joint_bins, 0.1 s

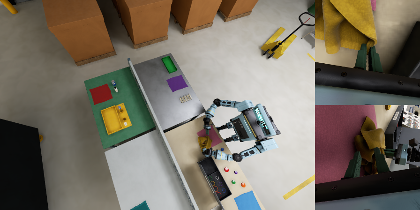R joints 44 39 -60 91 -73 41 -168, 432 -65 56, 10 88 -46, -5 47 88, 30. L joints 80 13 -91 45 -101 71 -142, 584 162 15, 0 -1 -100, -9 100 -1, 7. Torso joints 502. Base. Camera 1315 23 1970, -14 -34 -93, -96 27 5

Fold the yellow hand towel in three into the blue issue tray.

128 125 127 127 125 127 124 69 128 128 128 128 128 128 128 14 128 128 128 128
